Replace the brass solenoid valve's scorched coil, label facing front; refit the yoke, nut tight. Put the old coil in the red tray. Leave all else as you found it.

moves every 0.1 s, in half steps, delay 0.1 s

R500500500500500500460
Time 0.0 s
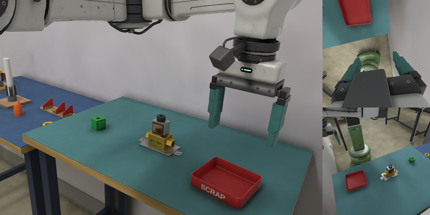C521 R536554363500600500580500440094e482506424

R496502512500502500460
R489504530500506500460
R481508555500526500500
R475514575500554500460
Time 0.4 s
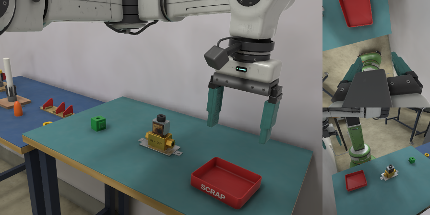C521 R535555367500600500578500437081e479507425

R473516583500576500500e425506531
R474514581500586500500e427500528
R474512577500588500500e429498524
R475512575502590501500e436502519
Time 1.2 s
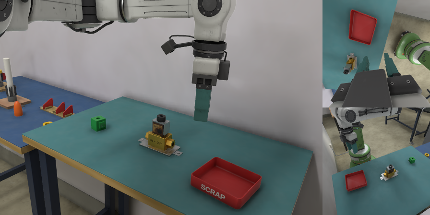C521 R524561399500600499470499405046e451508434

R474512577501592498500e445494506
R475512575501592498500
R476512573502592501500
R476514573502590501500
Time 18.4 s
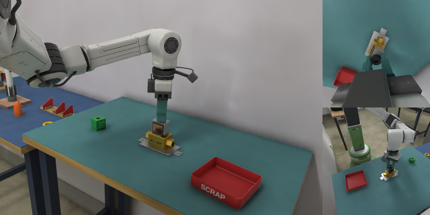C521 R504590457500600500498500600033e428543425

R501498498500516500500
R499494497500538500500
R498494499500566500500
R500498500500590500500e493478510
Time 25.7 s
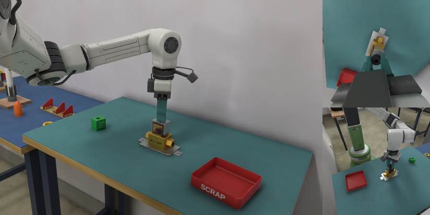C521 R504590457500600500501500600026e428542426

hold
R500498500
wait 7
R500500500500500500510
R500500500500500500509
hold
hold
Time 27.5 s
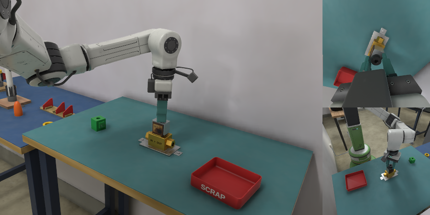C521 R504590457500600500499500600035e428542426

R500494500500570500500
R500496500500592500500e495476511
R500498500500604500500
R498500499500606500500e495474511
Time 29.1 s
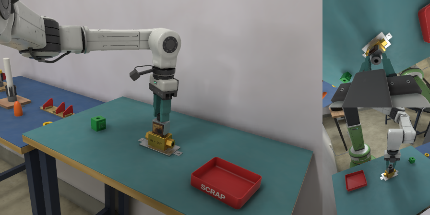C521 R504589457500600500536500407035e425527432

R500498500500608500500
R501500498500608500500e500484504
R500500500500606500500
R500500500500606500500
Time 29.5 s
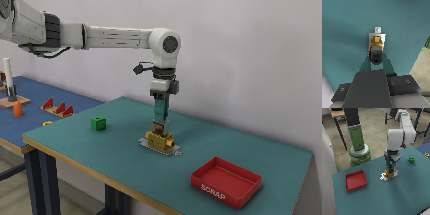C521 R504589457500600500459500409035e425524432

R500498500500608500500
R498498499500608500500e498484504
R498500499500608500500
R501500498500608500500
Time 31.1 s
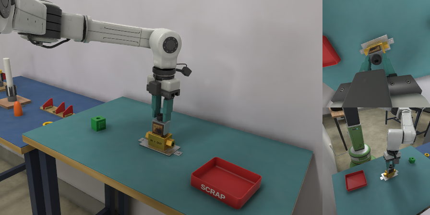C521 R504589457500600500428500570035e426518434

hold
hold
R499498497500482500500
R499498497500458500500
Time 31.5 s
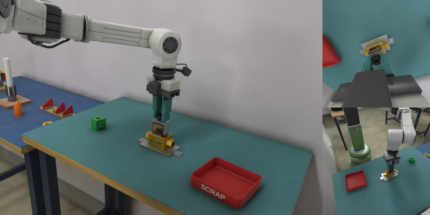C521 R504590457500600500428500570026e426518434

R499498497500430500500e498504499
R499498497501406498500
R499498497501392498500e496508498
R499498497498388499500
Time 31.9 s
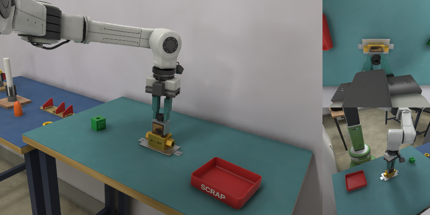C521 R504590457500600500405500530026e426519434

R501498498498388499500
R501498498500388500500e501510498
R500498500500390500500
R500498500500390500500
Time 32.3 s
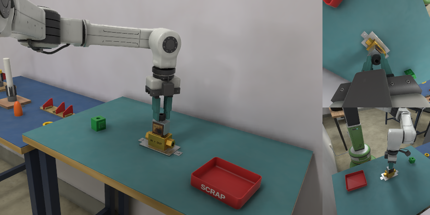C521 R504589457500600500412500452026e425522433

R498498499500390500500e499510497
R501498498500390500500
R500500500500390500500
R500500500500390500500e499512497
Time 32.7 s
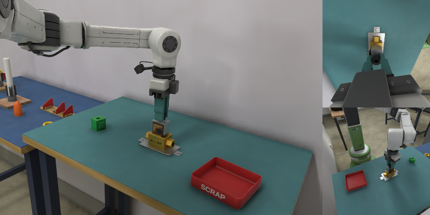C521 R504589457500600500473500404026e425524432

R501498498500390500500
R500498500500390500500
R500498500500388500500e500514496
R500498500500388500500
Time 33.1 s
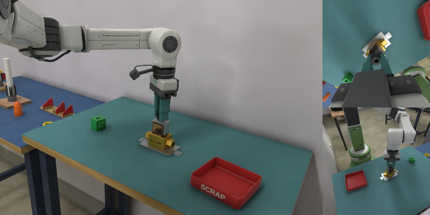C521 R504589457500600500550500413026e425527431

R500498500500390500500
R501500498500390500500
R500498500500390500500e501516494
R498498499500390500500
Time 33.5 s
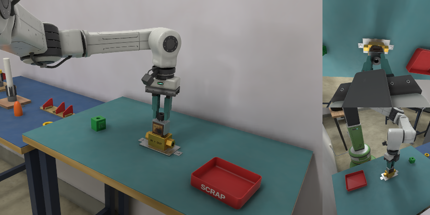C521 R504589457500600500597500476026e426532430

R500498500500390500500
R501500498500390500500e504520493
R500500500500390500500
R500498500500390500500
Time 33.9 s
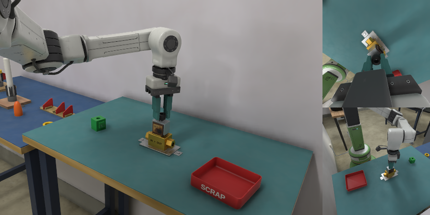C521 R504589457500600500585500552026e426535429

R501498498500390500500e505522491
R500498500500390500500
R500498500500404500500
R498500499500424500500e504514493
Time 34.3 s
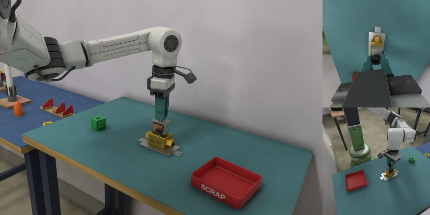C521 R504588457500600500522500598026e427540427

R498500499502452501500
hold
R501500498500496500500
hold
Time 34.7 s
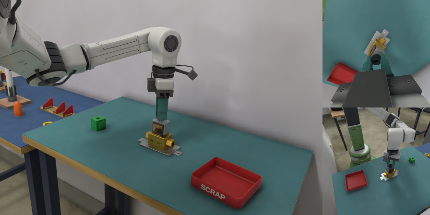C521 R504589457500600500484500599026e428542426

R500498500
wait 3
R500498500
hold
hold
R496486498500502500500
R489474495500508500500
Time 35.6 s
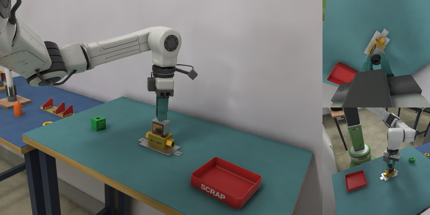C521 R504588457500600500484500599026e428542426

R468472488500526500500
R447480480500546500500
R431492473500566500500e422486494
R423504470499578502500e411472495
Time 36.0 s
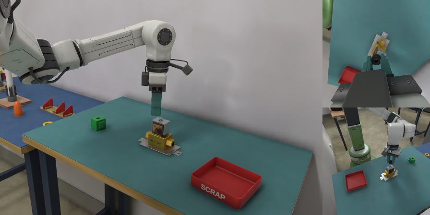C521 R498584455500600501503499600026e422541425

R421524471499584502500e413480485
R431542473497586501500e427498476
R454564481497586501500e449510476
R474578489500584500500e473516482
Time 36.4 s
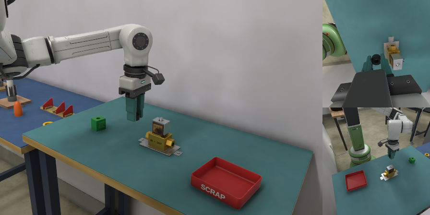C521 R482588449500600500558500581026e404538422

R489584495500580500500e489516487
R495578497500570500500e500526487
R500564500500546500500e505528487
R500544500500524500500
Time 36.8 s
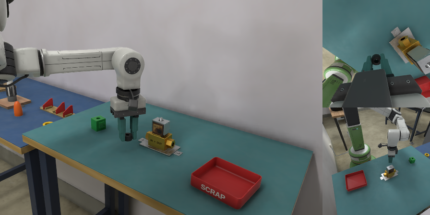C521 R479605447500600500593500537026e401542419

R500522500
hold
R500500500
hold
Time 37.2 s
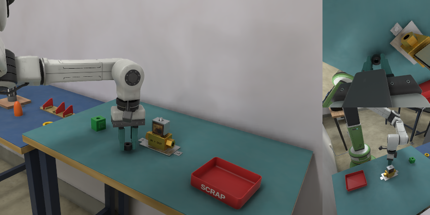C521 R479611447500600500596500527026e402545417

hold
R500506500
R500512500
R500514500
R500514500
hold
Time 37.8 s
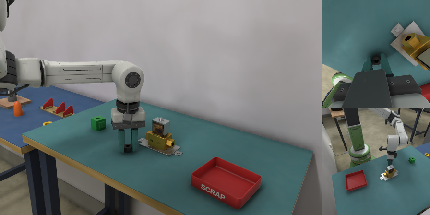C521 R479613447500600500596500527026e402546417

hold
hold
hold
R501500498500500500513
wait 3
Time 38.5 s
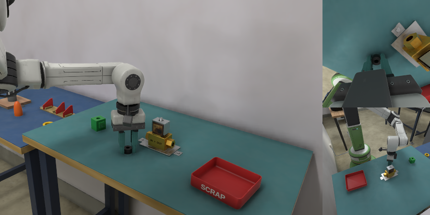C521 R479614447500600500596500527026e402546417

hold
hold
R500496500
R500482500
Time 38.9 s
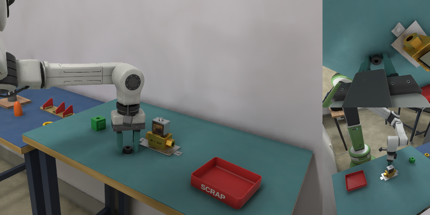C521 R479614447500600500596500527039e402546417

R500464500500502500525
R498434499500516500500
R500410500500532500500e490446524
R505392503500552500500e494430533
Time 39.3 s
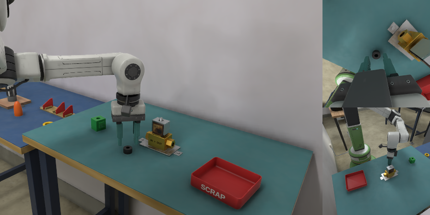C521 R479602447500600500599500516044e401540420

R517392506500566500500e509426536
R549412518500574500500e542434542
R578442531500574500500
R596476536499566502500
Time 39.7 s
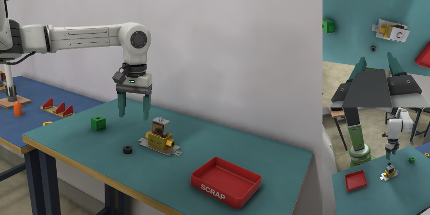C521 R486584450500600500596500472064e404529426

R592500536500552500500
R569524527500530500500
R543540517501512498500
R520546508e521516498
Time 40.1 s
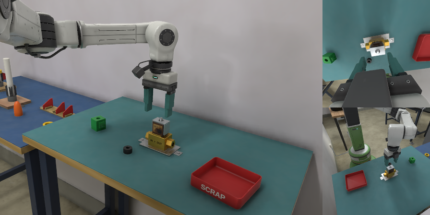C521 R502586457500600499583500444064e422525432

R505544503
R500536500
R499530497500498500477
R498516499
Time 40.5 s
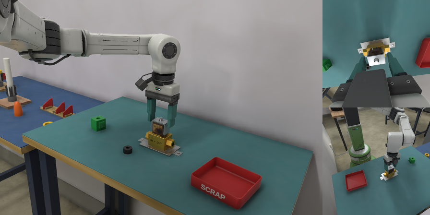C521 R504594457500600500583500444064e425529431

R500506500
hold
hold
hold
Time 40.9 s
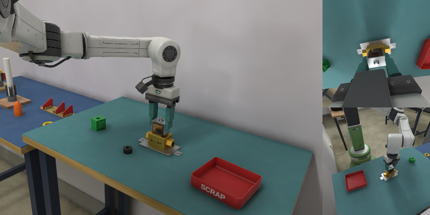C521 R504596457500600500583500444048e426530431

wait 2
R498482499500500500504
R498464499
R500450500
R501444498
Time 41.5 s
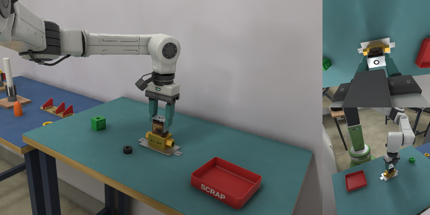C521 R504592457500600500583500444048e425528431

R500442496e495466509
R497446489
R492460467
R485480441
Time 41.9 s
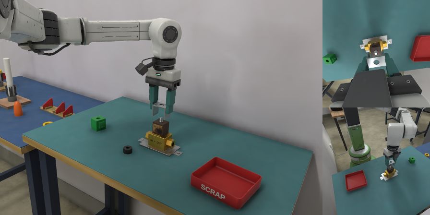C521 R504581456500600500583500444048e424522433

R479502415
R477524400e465522489
R479556410e472538484
R485584434e483552480
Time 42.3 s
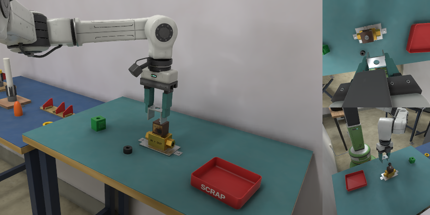C521 R500581440500600500583500444048e418525431

R492600462e493558478
R497598485e498550481
R499574497
R500548500
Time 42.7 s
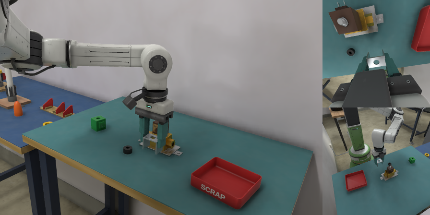C521 R498600431500600500583500444048e415536427

R500522500
hold
hold
hold
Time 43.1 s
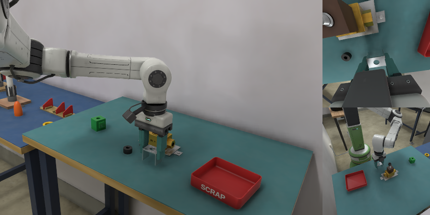C521 R498607431500600500583500444048e416539425

R500504500
R500510500
R500514500
R500514500
hold
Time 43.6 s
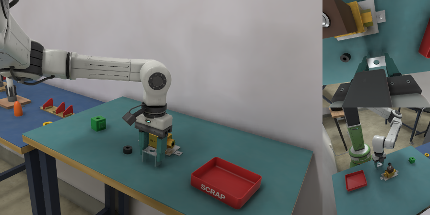C521 R498608431500600500583500444048e416540425

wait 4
R500500500
hold
hold
R501502498502500501511
hold
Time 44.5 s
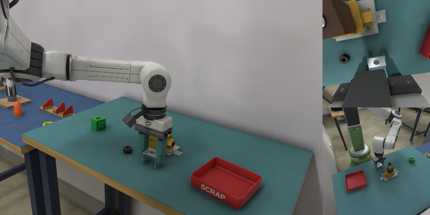C521 R498610431500600500583500444048e416541425

hold
hold
hold
hold
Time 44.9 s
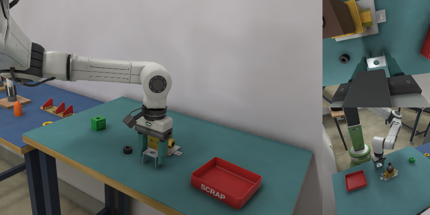C521 R498610431500600500583500444059e416541425

R500488500
R500468500
R499438502500500500497
R499408502e495454518
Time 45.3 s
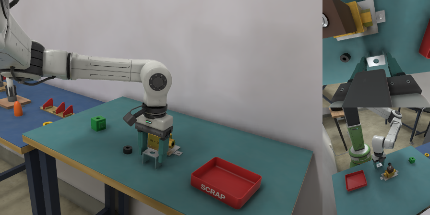C521 R498607431500600500583500444059e416540425

R504394518e502442523
R511400548e512440524
R520428580e525450522
R525464605e536466516
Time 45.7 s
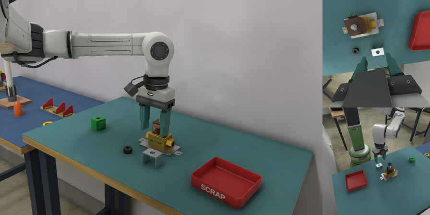C521 R499587435500600500583500444056e417529430

R525504600e540488509
R517532576e532504503
R509548543e521516498
R504550518
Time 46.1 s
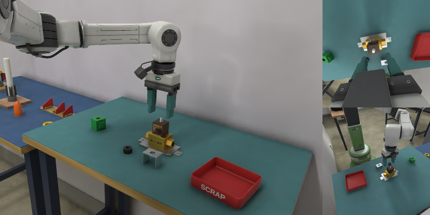C521 R503585455500600500583500444056e424525432

R503546504
R500540500
R498528499501500498476
hold
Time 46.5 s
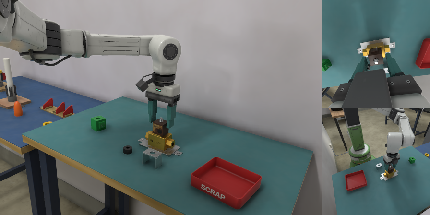C521 R504595457500600500583500444056e426530431

R500502500500500500500
hold
hold
hold
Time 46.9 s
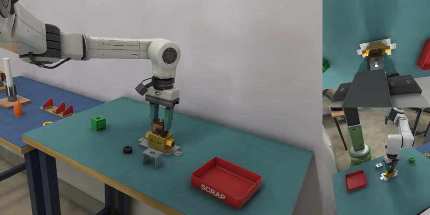C521 R504597457500600500583500444039e426531430

hold
hold
R500498500500500500504
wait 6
R499488497
R499474497
R500454500
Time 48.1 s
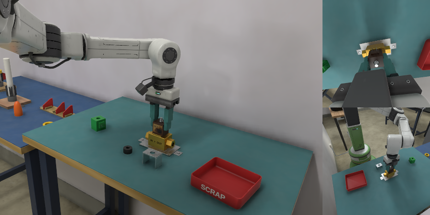C521 R504596457500600500583500444039e426530430

R500438500e499468511
R500430500e496460512
R502430496e497462510
R517444480e510474507
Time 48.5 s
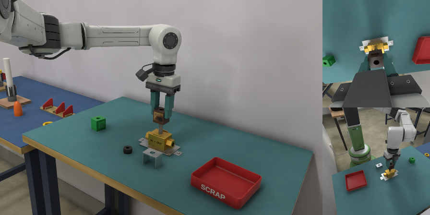C521 R504585457500600500583500444039e425524432

R534462459e524484506
R556482434e543496504
R571496415e558506501
R582508402e571512498
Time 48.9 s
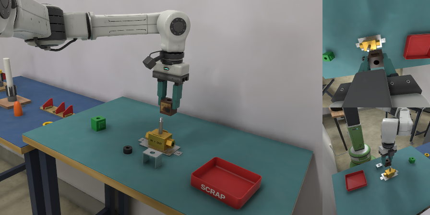C521 R511576449500600500583500444039e429521434

R582510401e581510495
R582510401e582512490
R583510403e589510485
R581520404e590516479
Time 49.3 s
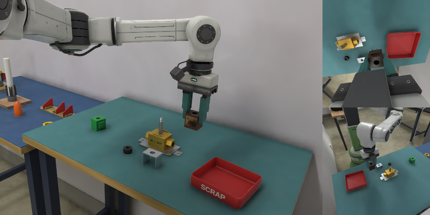C521 R528578429500600500583500444039e446523433

R576534409e586524472
R563556426e569532470
R545572447e549538471
R524566472e523532481
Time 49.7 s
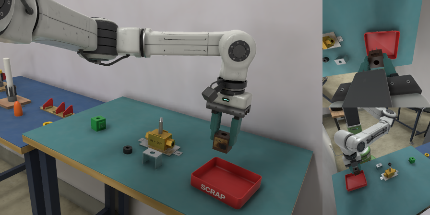C521 R544586411500600500583500444039e463528428

R507548490
R500524500
hold
hold
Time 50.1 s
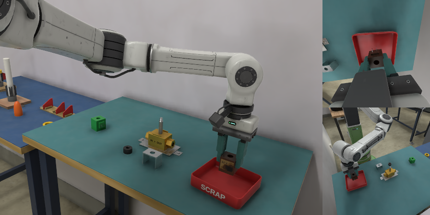C521 R547597407500600500583500444039e467533425

hold
hold
R500516500
R500536500
R500546500
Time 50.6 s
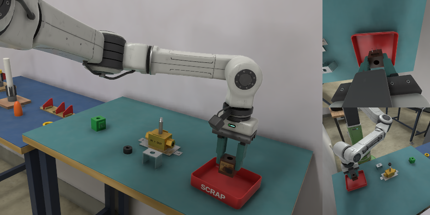C521 R547599407500600500583500444039e467534424

R500542500
R500532500
R498520499
R498508499
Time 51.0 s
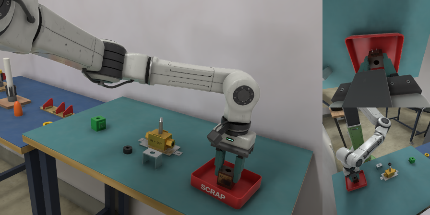C521 R547608407500600500583500444039e467538422

hold
hold
R500500500500500500513
hold
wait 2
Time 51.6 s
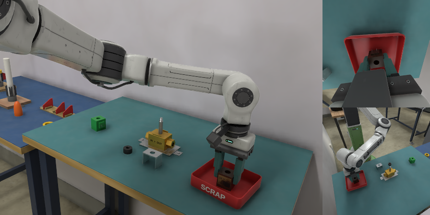C521 R547608407500600500583500444046e466539422

hold
hold
R500490500500500500508
R500470500e500480509
R496440503500504500500e496466516
